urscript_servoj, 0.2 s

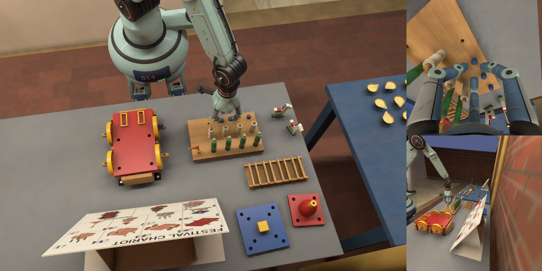R joints -34 25 118 -9 30 -78, 329 243 68, -1 0 -100, -50 87 0, 26, tips 0 -21 147, 18 11 147, -18 10 146. Torso joints 261. Base. Camera 854 90 968, -45 7 -89, 16 99 -1
servoj([-0.6006, 0.4364, 2.0680, -0.1613, 0.5243, -1.3605])
rq_move(208)
set_thumb([0.000, -0.021, 0.147])
set_index([0.018, 0.011, 0.147])
set_middle([-0.018, 0.010, 0.146])
set_torso([0.261])
set_base([0.000, 0.000, 0.0000])

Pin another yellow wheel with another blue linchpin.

servoj([-0.5966, 0.4824, 2.0718, -0.1766, 0.4724, -1.3462])
rq_move(209)
set_thumb([0.000, -0.022, 0.146])
set_middle([-0.018, 0.010, 0.147])
